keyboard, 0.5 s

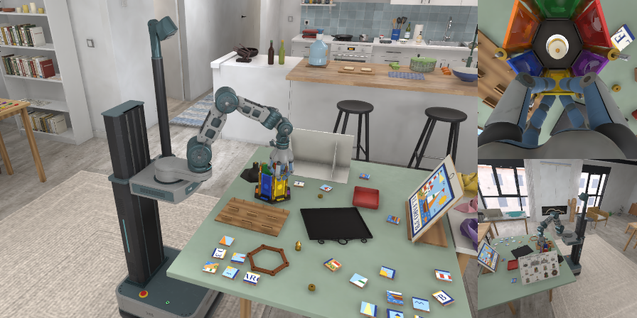R 196 865 1515, -1 100 2, 93 2 -35, 17, tips 0 -18 157, 18 0 156, 0 18 157, -18 0 156. Base. Camera 1801, 0 45 89, 100 0 0

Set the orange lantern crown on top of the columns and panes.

> z17 thumb 0 -8 1 index 7 0 1 middle 0 7 1 ring -6 0 1
